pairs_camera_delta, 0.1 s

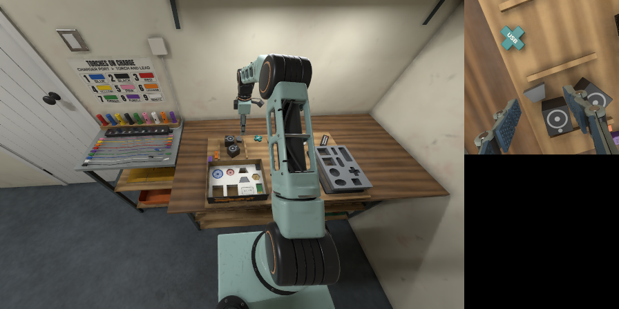R 59 -153 874, 0 63 78, -1 78 -63, 67. Base. Camera 724, 0 -63 -78

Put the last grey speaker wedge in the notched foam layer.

position x=-3 y=+1 z=+26 rotation rx=+0.5 ry=-5.3 rz=-6.6 | base forward=+0 left=+0 turn_left=+0.0
